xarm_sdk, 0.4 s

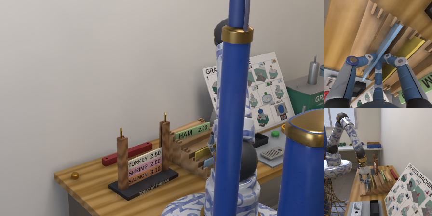R 409 -298 60, 16 2 -99, 98 11 16, 3, tips 0 -13 146, 6 5 144, -6 5 144. Base. Camera -671 797 865, 73 -56 -38, -61 -79 1
arm.set_servo_cartesian([409.1, -298.3, 60.0, 170.9, -0.1, 96.3])
arm.set_gripper_position(19)
arm.move_thumb(0.0, -12.6, 145.7)
arm.move_index(6.1, 5.3, 143.9)
arm.move_middle(-6.2, 5.3, 144.0)
base.move(0.0, 0.0, 0.0)

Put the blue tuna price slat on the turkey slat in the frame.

arm.set_servo_cartesian([410.8, -292.7, 116.8, 171.1, -1.1, 89.0])
arm.set_gripper_position(0)
arm.move_thumb(0.0, -0.7, 139.8)
arm.move_index(-4.3, -2.5, 136.9)
arm.move_middle(3.9, -1.8, 136.5)
